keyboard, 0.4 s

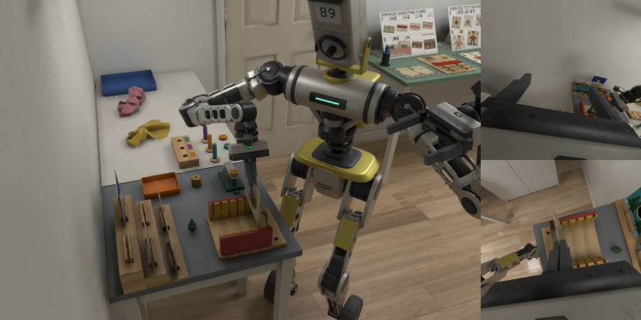R 35 718 962, 12 88 -46, -96 0 -27, 1. L 342 420 696, -93 23 -29, -30 -1 95, 110. Base. Camera 919, 0 55 83, 100 0 0

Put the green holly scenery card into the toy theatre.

R> f29 w1 x1
